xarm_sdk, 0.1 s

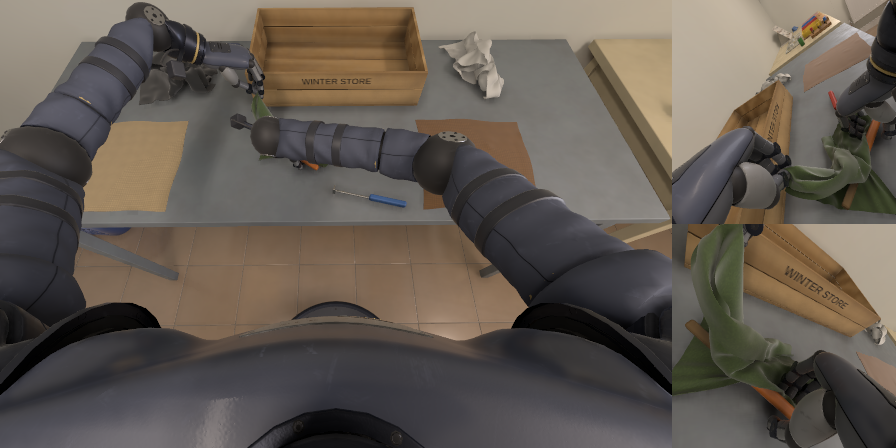R 558 86 18, 0 0 -100, 88 -48 0, 28, tips 15 25 124, 21 68 125, 4 69 126, -12 69 121, -28 71 109. L 671 202 133, 7 -20 -98, -33 92 -21, 0, tips 15 -54 118, 23 -57 125, 4 -48 122, -12 -50 122, -28 -52 110. Base. Head 0 66. Camera 110 0 596, 41 0 -91, 0 -100 0
right.set_servo_cartesian([558.4, 86.5, 18.2, 180.0, 0.0, 61.5])
right.set_gripper_position(252)
right.move_thumb(15.2, 25.1, 124.3)
right.move_index(20.9, 68.0, 125.2)
right.move_middle(4.0, 69.2, 125.7)
right.move_ring(-12.1, 69.1, 121.2)
right.move_little(-27.7, 71.5, 109.4)
left.set_servo_cartesian([670.7, 201.9, 132.5, -167.8, -0.1, -160.3])
left.set_gripper_position(0)
left.move_thumb(15.2, -54.2, 118.4)
left.move_index(22.9, -56.8, 125.5)
left.move_middle(4.3, -48.0, 121.7)
left.move_ring(-12.3, -49.7, 121.5)
left.move_little(-28.0, -51.5, 109.6)
base.move(0.0, 0.0, 0.0)
head.move(0.1, 65.9)

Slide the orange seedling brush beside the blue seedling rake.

right.set_servo_cartesian([558.1, 86.6, 17.4, 180.0, -0.1, 61.6])
right.set_gripper_position(254)
right.move_thumb(15.3, 26.0, 123.7)
right.move_index(21.0, 67.7, 125.2)
right.move_middle(3.9, 69.5, 125.8)
right.move_ring(-12.1, 69.0, 121.2)
right.move_little(-27.7, 71.3, 109.4)
left.set_servo_cartesian([670.7, 202.0, 132.6, -167.8, -0.1, -160.3])
left.move_thumb(20.1, -76.4, 103.4)
left.move_index(19.6, -34.5, 115.0)
left.move_middle(5.1, -44.6, 120.3)
left.move_little(-27.9, -51.5, 109.6)
base.move(-0.1, 0.0, 0.0)
